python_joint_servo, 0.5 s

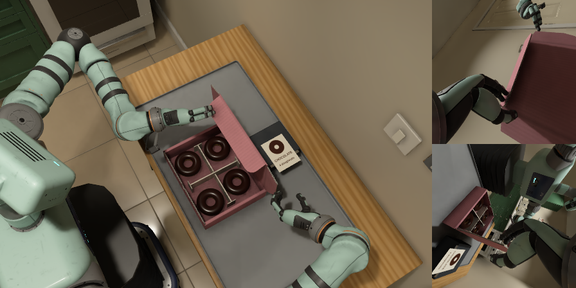R joints 62 50 -22 67 164 -119 -100, 561 -202 236, 44 73 -53, -86 50 -3, 32, tips 13 17 104, 17 62 105, 3 62 105. L joints 66 62 -73 138 -1 -87 94, 499 105 232, 90 2 -44, -39 52 -76, 32, tips 13 -17 104, 17 -65 106, 3 -58 104. Torso joints 249. Base. Camera 247 -360 1192, 22 35 -91, 87 -50 1
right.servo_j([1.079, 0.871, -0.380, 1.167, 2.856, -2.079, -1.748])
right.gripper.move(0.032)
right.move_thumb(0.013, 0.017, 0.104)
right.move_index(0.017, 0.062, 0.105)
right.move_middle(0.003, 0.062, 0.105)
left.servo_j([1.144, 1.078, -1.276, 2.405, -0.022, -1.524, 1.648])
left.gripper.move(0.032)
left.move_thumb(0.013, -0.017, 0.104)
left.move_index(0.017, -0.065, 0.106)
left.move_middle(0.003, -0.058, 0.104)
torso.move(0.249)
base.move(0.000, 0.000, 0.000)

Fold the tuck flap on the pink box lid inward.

right.servo_j([1.070, 0.847, -0.378, 1.177, 2.821, -2.058, -1.766])
right.gripper.move(0.033)
right.move_thumb(0.012, 0.017, 0.104)
right.move_index(0.017, 0.061, 0.105)
left.servo_j([1.339, 1.343, -1.426, 2.389, -0.078, -0.957, 1.417])
left.gripper.move(0.030)
left.move_index(0.017, -0.059, 0.105)
left.move_middle(0.003, -0.061, 0.105)
